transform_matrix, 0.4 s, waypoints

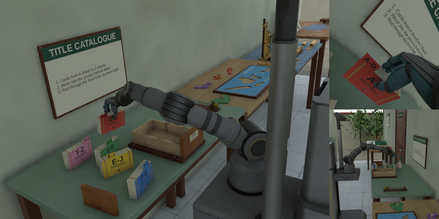R 682 -6 146, 34 -6 -94, 92 -19 34, 25, tips 13 19 104, 19 56 105, 3 57 105. Base. Camera -237 844 677, 55 -74 -39, -82 -57 -7
matrix: 0.198 0.920 0.338 0.682 0.980 -0.187 -0.063 -0.006 0.005 0.344 -0.939 0.146; gripper: 0.025; thumb: 0.013 0.019 0.104; index: 0.019 0.056 0.105; middle: 0.003 0.057 0.105
base: 0.000 0.000 0.000

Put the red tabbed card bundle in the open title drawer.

matrix: 0.196 0.922 0.335 0.682 0.981 -0.188 -0.056 -0.006 0.011 0.339 -0.941 0.170; gripper: 0.010; thumb: 0.016 0.046 0.094; index: 0.017 0.039 0.099; middle: 0.004 0.048 0.102
